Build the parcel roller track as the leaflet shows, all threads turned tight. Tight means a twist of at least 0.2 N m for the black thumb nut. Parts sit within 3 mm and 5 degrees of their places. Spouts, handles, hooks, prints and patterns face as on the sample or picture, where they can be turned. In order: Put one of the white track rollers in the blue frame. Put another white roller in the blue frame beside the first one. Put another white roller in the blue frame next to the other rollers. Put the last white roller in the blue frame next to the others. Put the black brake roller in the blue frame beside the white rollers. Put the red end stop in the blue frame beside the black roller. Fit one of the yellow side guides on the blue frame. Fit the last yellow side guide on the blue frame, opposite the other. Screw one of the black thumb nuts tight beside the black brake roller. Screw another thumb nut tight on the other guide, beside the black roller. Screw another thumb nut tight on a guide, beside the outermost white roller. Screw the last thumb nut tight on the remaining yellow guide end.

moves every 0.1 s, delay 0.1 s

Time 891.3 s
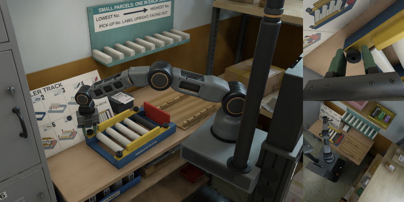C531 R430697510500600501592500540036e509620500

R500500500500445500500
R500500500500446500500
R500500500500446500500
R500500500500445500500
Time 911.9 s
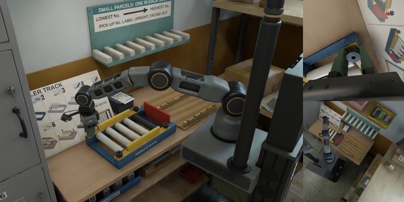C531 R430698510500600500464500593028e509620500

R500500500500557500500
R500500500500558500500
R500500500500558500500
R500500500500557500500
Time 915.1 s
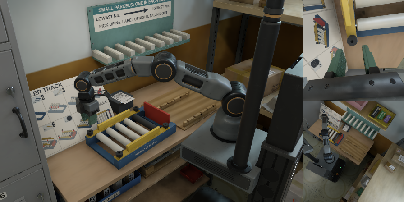C531 R432679510500600501576501434037e513610500

R513468499
R509478499
R506486499
R503494500
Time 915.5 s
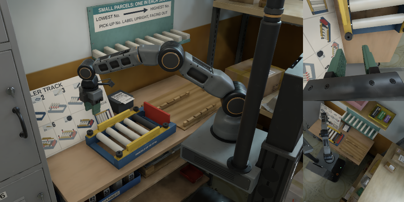C531 R437666509500600501576501434037e519599499

R501498500
hold
hold
hold
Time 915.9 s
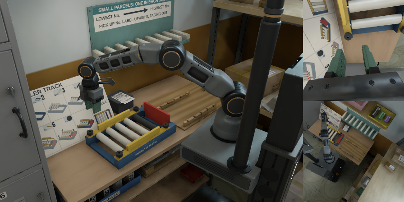C531 R437665509500600501576501434037e520598499

hold
hold
hold
hold
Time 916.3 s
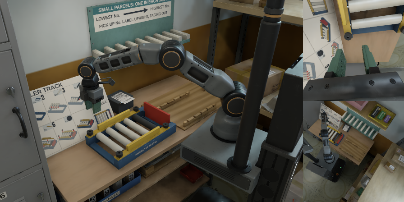C531 R437665509500600501576501434037e520598499

done
